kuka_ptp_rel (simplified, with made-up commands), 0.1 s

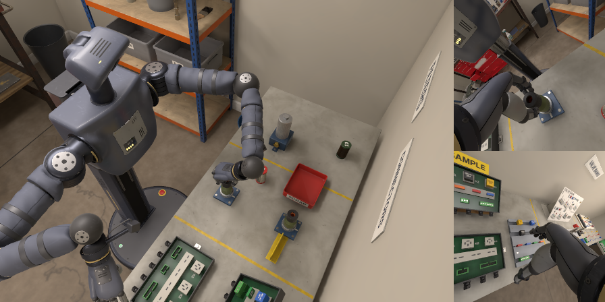R joints 65 89 -46 135 -114 99 -100, 402 -401 237, 0 0 -100, 77 -64 0, 96, tips 15 -12 123, 21 106 124, 4 106 125, -13 107 122, -28 104 102. L joints 95 23 -105 86 127 -97 -122, 438 97 110, 0 0 -100, 100 -4 0, 36, tips 16 -20 124, 24 -71 125, 6 -71 126, -10 -43 56, -22 -42 51. Torso joints 730. Base. Camera 738 -434 1141, -29 51 -81, 87 50 0

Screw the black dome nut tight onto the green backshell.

R: PTP_REL {A1 -0.09, A2 -0.03, A3 -0.09, A4 0.19, A5 -0.15, A6 -0.01, A7 0.22}
L: PTP_REL {A1 -0.20, A2 3.37, A3 0.11, A4 2.00, A5 1.39, A6 5.55, A7 7.91}
L: GRIP(43.8)
L: SET_index({index_x 0.0, index_y -1.3, index_z 0.0})
L: SET_middle({middle_x 0.0, middle_y -1.4, middle_z -0.1})
L: SET_ring({ring_x 0.3, ring_y 1.9, ring_z 2.4})
SET_torso({t1 1.3})
